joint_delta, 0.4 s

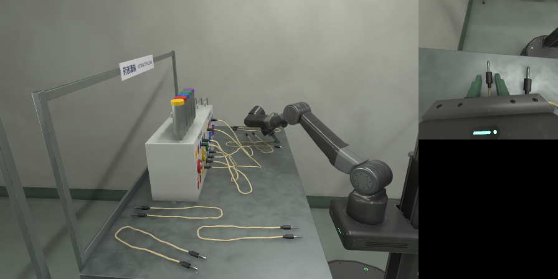R joints 49 71 29 -30 98 121, 377 -624 17, -57 -10 -82, -18 98 0, 30. Torso joints 341. Base. Camera 547 1106 686, 14 -92 -36, -99 -13 -5

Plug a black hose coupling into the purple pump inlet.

R500500499500500500470 B500500500
